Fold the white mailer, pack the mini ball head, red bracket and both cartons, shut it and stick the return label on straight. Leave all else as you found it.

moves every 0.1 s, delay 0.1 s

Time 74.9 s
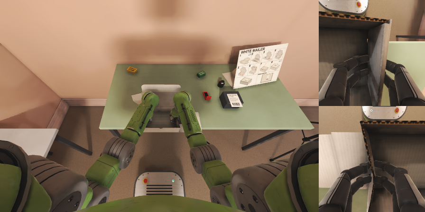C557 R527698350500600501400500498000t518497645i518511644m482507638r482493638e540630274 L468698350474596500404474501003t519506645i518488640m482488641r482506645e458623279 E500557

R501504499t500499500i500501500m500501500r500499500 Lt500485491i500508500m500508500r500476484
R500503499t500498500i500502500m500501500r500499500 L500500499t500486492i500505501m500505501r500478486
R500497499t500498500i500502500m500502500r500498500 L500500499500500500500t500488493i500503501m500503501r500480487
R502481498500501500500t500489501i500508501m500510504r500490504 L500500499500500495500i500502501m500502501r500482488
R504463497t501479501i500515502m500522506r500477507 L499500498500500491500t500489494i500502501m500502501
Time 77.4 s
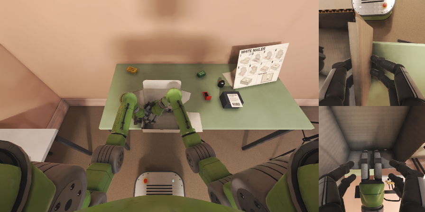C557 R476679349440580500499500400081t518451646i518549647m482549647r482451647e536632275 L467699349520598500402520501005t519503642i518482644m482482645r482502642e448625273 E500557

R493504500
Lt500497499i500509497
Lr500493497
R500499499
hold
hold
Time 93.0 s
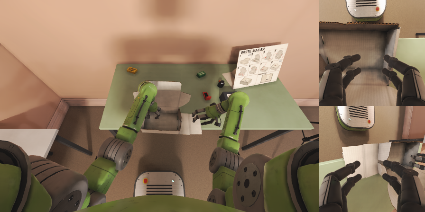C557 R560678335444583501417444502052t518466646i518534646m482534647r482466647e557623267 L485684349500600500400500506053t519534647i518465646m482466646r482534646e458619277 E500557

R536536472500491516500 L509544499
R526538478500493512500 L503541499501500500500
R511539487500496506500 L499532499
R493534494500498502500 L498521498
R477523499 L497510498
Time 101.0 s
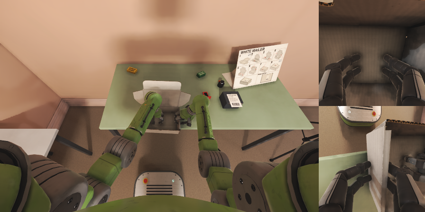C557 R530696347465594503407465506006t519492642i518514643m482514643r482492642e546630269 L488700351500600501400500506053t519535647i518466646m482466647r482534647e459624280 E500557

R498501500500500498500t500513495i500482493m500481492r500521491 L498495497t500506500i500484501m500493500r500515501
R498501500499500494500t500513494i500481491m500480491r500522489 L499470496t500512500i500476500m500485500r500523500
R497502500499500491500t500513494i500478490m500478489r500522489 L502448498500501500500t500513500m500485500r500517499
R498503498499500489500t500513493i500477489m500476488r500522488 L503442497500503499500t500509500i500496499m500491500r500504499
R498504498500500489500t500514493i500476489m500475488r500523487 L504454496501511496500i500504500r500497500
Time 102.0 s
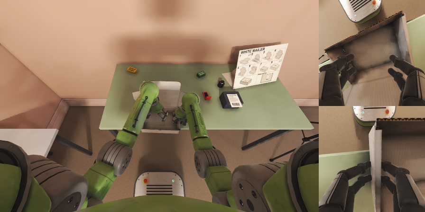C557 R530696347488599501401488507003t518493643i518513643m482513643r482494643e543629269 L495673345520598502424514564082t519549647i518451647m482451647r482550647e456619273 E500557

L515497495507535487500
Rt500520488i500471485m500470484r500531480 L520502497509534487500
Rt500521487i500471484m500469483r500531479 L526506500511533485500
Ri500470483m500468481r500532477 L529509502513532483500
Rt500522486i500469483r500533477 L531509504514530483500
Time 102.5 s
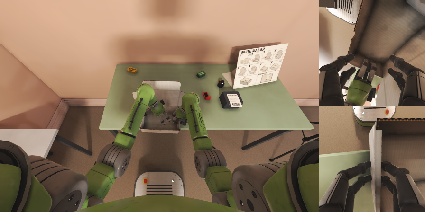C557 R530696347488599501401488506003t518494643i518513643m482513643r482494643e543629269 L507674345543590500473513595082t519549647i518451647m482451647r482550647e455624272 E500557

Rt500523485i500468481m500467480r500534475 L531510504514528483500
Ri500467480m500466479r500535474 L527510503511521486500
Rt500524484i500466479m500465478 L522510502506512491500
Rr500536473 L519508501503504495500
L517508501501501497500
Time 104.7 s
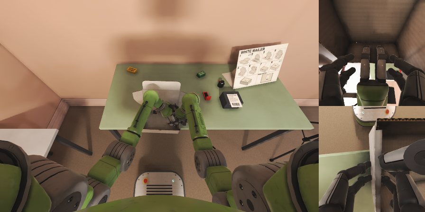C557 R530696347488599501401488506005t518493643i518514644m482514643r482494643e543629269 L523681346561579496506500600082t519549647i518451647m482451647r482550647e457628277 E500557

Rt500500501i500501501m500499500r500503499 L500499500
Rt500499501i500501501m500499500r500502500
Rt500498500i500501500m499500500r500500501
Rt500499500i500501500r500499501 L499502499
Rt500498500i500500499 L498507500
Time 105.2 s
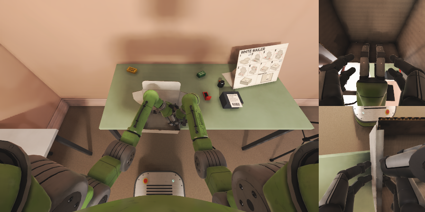C557 R530697346488599501401488507009t518491644i518516645m482516644r482493644e543630268 L524681346561579496506500600082t519549647i518451647m482451647r482550647e457628276 E500557

Rt500499501m500501500 L498510500500499500500
Rt500501501i500498500m500498500r500502500 L499510499
Ri500498500 L499509498
Rm500498500 L498512497500500500500
Rt500502500i500497500m500498500r500503500 L498516496
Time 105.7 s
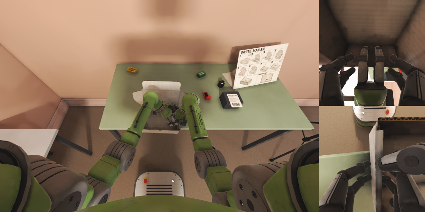C557 R530698346488599501401488507009t518491645i518516645m482516645r482492644e543630269 L523684347562578497505500600082t519549647i518451647m482451646r482549647e457629277 E500557

Rm500497500r500504500 L498519495
Rr500504499 L498520495
Rt500502499
Rr500504498 L499514495m500502502
L499505496m500503502r500502501
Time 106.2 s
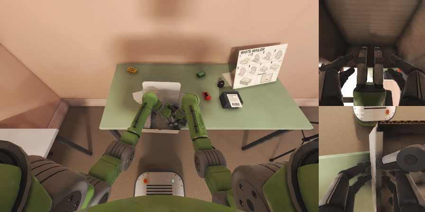C557 R530698347488599501401488507007t518492645i518515646m482516645r482493645e543630270 L524684348564577497505499600082t519549647i518451647m482449645r482548646e457629278 E500557

Ri500497499r500504499 L499496497
L500488499
Rm500497499 L500485500
Rr500503499 Lm500499500r500499500
hold
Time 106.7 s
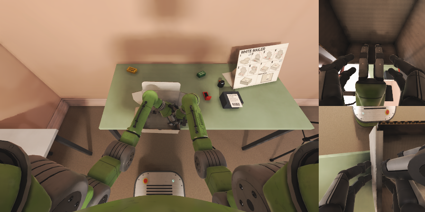C557 R530698346488599501401488507007t518492645i518515646m482516645r482494645e543629268 L523680347562579497505500600082t519549647i518451647m482452647r482550647e457628276 E500557

Rt500501500 L500499499
hold
hold
L481492499500499505500t500497500i500503500m500502500r500497500
L462485499499497509500t500491500i500509500m500508500r500492500
L457483497496489512500t500489500i500512500m500511500r500489500
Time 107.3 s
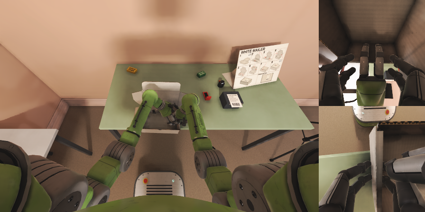C557 R530698346488599501401488507007t518492645i518515646m482516645r482494645e543630268 L515677347557582498503501600076t519546647i518454647m482453647r482547647e455627275 E500557

L461486495491480514500t500491500i500512500m500511500r500488500
L464487495488473516500t500491500i500512500m500512500r500488500
L466488495487469516500t500489500i500511500m500512500r500488500
L467489495487467516500t500490498i500514497m500514497r500487497
L466491496487467515500t500499500i500502500m500502500r500498500
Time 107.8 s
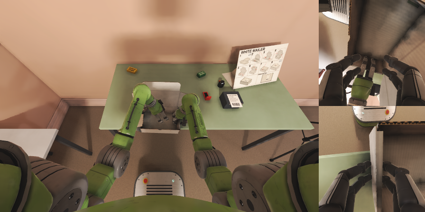C557 R530698346488599501401488507007t518492645i518515646m482516645r482494645e543630269 L498672345536593502461513591046t519531647i518470647m482469647r482531647e453622270 E500557

L463495499488466513500t500499500i500502500m500502500r500498500
L459501503490465510500t500487497i500516496m500517495r500483496
L456505507491464507500t500498500i500499500m500501500r500499500
L454508508492463505500i500497501m500497501r500503501
L454510509494464504500
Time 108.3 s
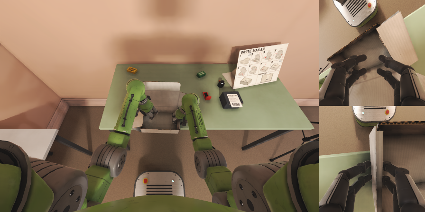C557 R530698346488599501401488507007t518492645i518515646m482516645r482494645e543630269 L474672347517598499410516540032t519525646i518477646m482477646r482523646e450618272 E500557

L458511509495467503500m500495501r500505501
L471514506496477503500
L486517502498488502500
L495512500
L499504499
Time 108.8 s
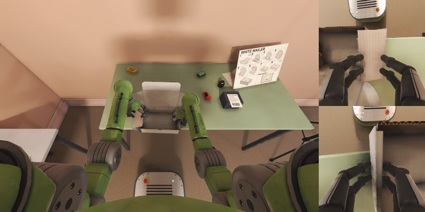C557 R530698346488599501401488507007t518492645i518515646m482516645r482493645e543630268 L461679350514599499401514506039t519528646i518473647m482473647r482528647e448618274 E500557

hold
hold
Rm500496498
L500499499500499500500
L496499499500499493500t500506500i500494500m500494500r500506500
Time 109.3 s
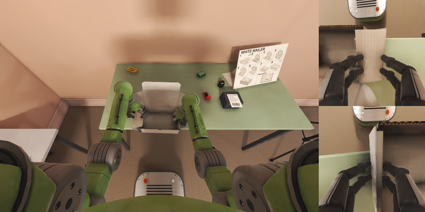C557 R530698346488599501401488507007t518492645i518515646m482516645r482493645e543630268 L461679350515599499401515505039t519528646i518473647m482472647r482528647e448618274 E500557

L488497499499500480500t500507500i500493500m500493500
L481498499499500469500r500506500
Rm500496499 L480500500499500466500
L483507500499500466500
L487514500499500467500
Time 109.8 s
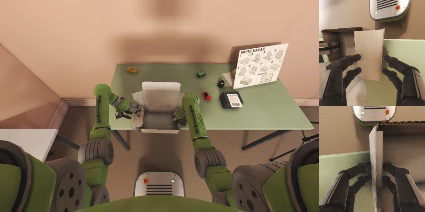C557 R530698346488599501401488507007t518492645i518515646m482516645r482493645e543630269 L455679350559581497420559504052t519534646i518466647m482466647r482534647e437618279 E500557

L495517499499500470500
L505515499499499477500
L513510498500499488500
L519502498501500500500
L524495498501500510500
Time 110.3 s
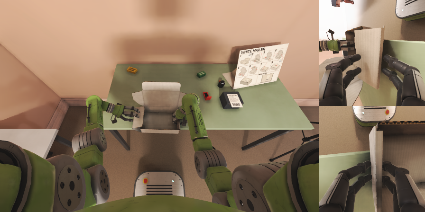C557 R530698346488599501401488507007t518492645i518515646m482516645r482493645e543630268 L459685350581559496441581503053t519535646i518466647m482466647r482535647e432620285 E500557

L526492497501500517500
L527492497501500521500e524502479
L527494498501500523500e523502482
L521496499501500518500r500499500
L511497500501500509500
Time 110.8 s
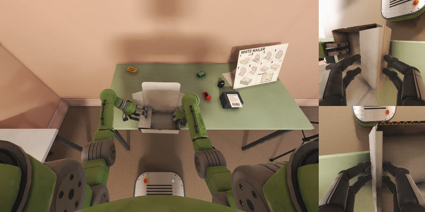C557 R530698346488599501401488507007t518492645i518515646m482516645r482493645e543630269 L470683350557582497418557505053t519535646i518466647m482466647r482536647e442621275 E500557

L503499499500500502500t500499501r500498500
hold
hold
hold
Lr500498500
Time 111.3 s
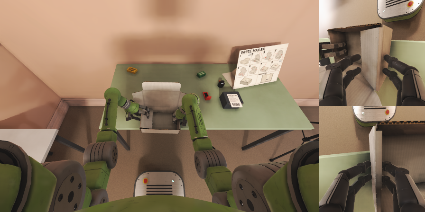C557 R530698346488599501401488507007t518492646i518515645m482516645r482493645e543630268 L471683349556583497417556504053t519535647i518466647m482466647r482535647e443621275 E500557

L501499499r500497500
Lt500499499
L501499499r500497499
hold
hold
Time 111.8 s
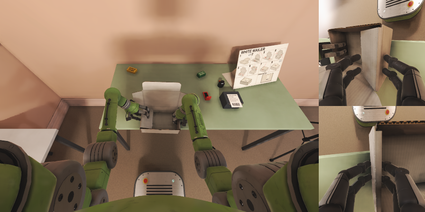C557 R530698346488599501401488507007t518492646i518515645m482516645r482493645e543630268 L471683349556583497417556504052t519534646i518466647m482466647r482534646e443621275 E500557

L501506499500500504500t500495500i500505500m500505500r500499500
L501512499500500508500t500500501r500500501
L501514499501500510500t500501500i500505500m500505500
L500515498501500511500i500505500m500505500
L500515498501500511500i500505500m500505500
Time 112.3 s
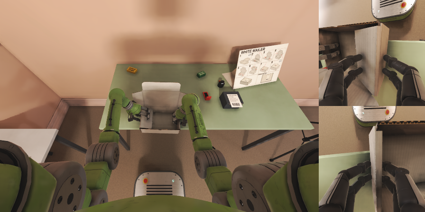C557 R530698346488599501401488507007t518492646i518515645m482516645r482493645e543630268 L470689349543590497410543505047t519534647i518472647m482472647r482534647e445622274 E500557

L500513499501499510500i500500499m500505500
L500510499501499508500t500499500i500502500m500502500r500498499
L500507499500500506500t500495499i500506498m500506498r500492498
L498505499500500505500t500493499i500509498m500508498r500490498
L498503499500500505500t500493499i500510498m500509498r500490498
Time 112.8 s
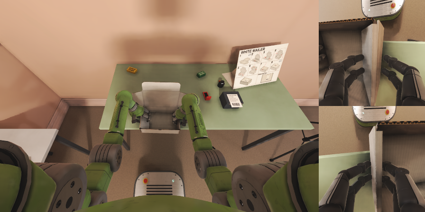C557 R530698346488599501401488507007t518492646i518515645m482516645r482493645e543630268 L470694349532595498405532505038t519530646i518476646m482477646r482528646e447624274 E500557

Rt500501500 L498503499501500505500t500493499i500510498m500510498r500491499
L499502500501500505500t500493499i500511498m500510498r500491499
L499503499500500505500t500493499i500511497m500511497r500490498
L499502499500500505500t500493499i500510497m500510497r500490498
L499502499500500504500t500494499i500509498m500509498r500490498
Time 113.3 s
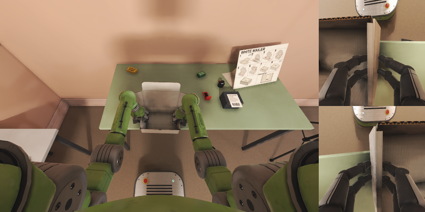C557 R530698346488599501401488507007t518492646i518515645m482516645r482493645e543630268 L469696349522597499403522505014t519519644i518489643m482489643r482518644e448624274 E500557

L499502499500500503500t500495499i500508498m500507498r500491498
L499501499500500502500t500496499m500506498r500492498
L499501499500500502500t500496500i500506499m500505499r500492499
L499501499500501502500m500505499
L499502499500501502500
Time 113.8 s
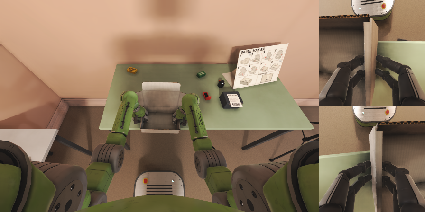C557 R530698346488599501401488507007t518492646i518515645m482516645r482493645e543630269 L468696349519598499402519505007t519515644i518492644m482492643r482514644e449624274 E500557

L499503499i500507498m500506498r500493498
L499504499500500501500i500507497
L499505499
L499506499
Lr500494498
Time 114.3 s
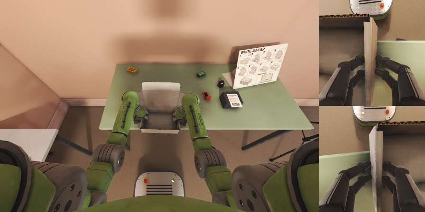C557 R530698346488599501401488507007t518492646i518515645m482516645r482493645e543630269 L468696350517599500402517505006t519514644i518492644m482492644r482514644e449624275 E500557

hold
L499505498m500507497
hold
Ri500498499m500497498r500502499 Li500505498m500505498r500496499
Ri500499500m500499500r500501500 Lt500501500i500504499m500503499r500497500
Rt500499500i500501500m500501500r500499500 Li500503499m500502499r500499500
Rt500498500i500501500m500501500r500498500 Lt500502501i500502500r500499501
Rt500497500i500502500m500502500r500498500 Li500501500m500501500
Rt500497500i500503500m500503500r500497500 Lr500499500
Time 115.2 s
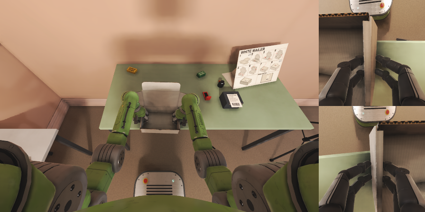C557 R530698346488599501401488507010t518490646i518517646m482518645r482492645e543630269 L468697350517599499402517505009t519516645i518491644m482492644r482515645e449624274 E500557

Rt500492500i500506500m500506500r500492500 Li500501500
Rt500486501i500512501m500512501r500485502 Lm500501500r500499500
Rt500482501i500516501m500517501r500480502
Rt500481501i500519501m500519501r500478502 Lt500501500m500501500
Rt500481500i500520500m500520500r500479500 Lt500498500i500503500m500503500r500497500
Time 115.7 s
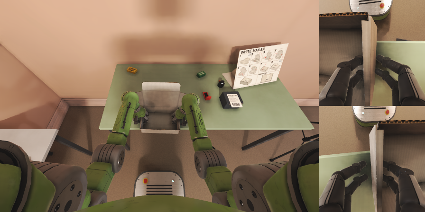C557 R530698346488599501401488507040t518474647i518530647m482531646r482476647e543630268 L468698349517599499402517505010t519517645i518491645m482491644r482515645e449624274 E500557

Rt500481500i500520500m500520500r500480500
Rt500486500m500514500r500485500
Ri500507500m500507500 Li500503499
Ri500500499m500500499
Ri500498500m500497500
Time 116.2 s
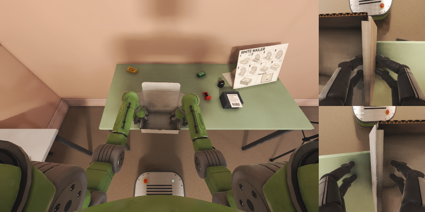C557 R530698346488599501401488507082t518451647i518550647m482551646r482452647e543630268 L468698349517599499402517505008t519515645i518491645m482491645r482514645e449624274 E500557

Rm500497500
Ri500499500
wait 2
R500497499
R499482499500499498500
R498466499500499496500
R497457499500499495500
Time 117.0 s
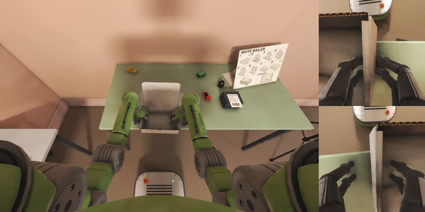C557 R529693346489599501401489506081t518451647i518549647m482549647r482452647e542628268 L468698349517599499402517505008t519515645i518491645m482491645r482514645e449624274 E500557

R495457499500498495500
R488465497500491498500
R480474495501482501500
R474483494503474504500
R469488494504469506500
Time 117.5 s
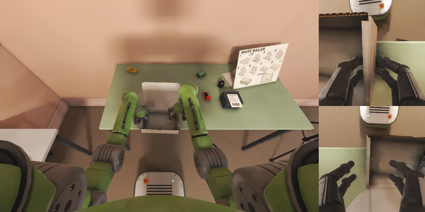C557 R523675345493600502401493488081t518451647i518549647m482549647r482452647e540623268 L468698349517599499402517505008t519515645i518491645m482491645r482514645e449624274 E500557

R466491493504466507500
R466492494505466507500
R467495496506467509500
R468499499508469511500
R470503503511470513500
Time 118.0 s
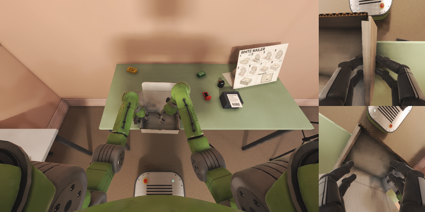C557 R506672343478597503427485433081t518451647i518549647m482549647r482452647e539625268 L468698349517599499402517505008t519515645i518491645m482491645r482514645e449624274 E500557

R471507505513471515500
R472509507514472516500
R473510508514473516500
R472510508514472517500
R474509508513474516500
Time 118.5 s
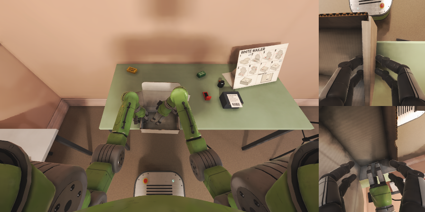C557 R490676347451587506475492404081t518451647i518549647m482549647r482452647e539631269 L468698349517599499402517505008t519515645i518491645m482491645r482514645e449624274 E500557

R484506505509484510500
R494502501
hold
hold
hold
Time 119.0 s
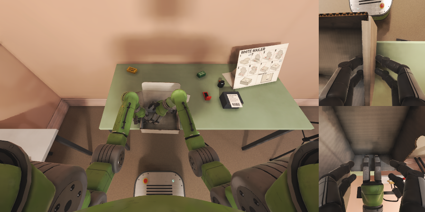C557 R483678348440580503495500400081t518451647i518549647m482549647r482452647e539632271 L468698349517599499402517505008t519515645i518491645m482491645r482514645e449624274 E500557

hold
R490503500500500501500
R480506500
R477508500500500501500
R480508500500500501500
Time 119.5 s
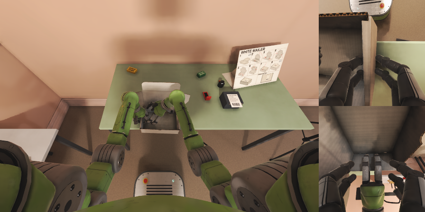C557 R478679349439579503495500400081t518451647i518549647m482549647r482452647e537632273 L468698349517599499402517505008t519515645i518491645m482491645r482514645e449624274 E500557

R488509499
R495508498
R499509498
R500509498
R501509498
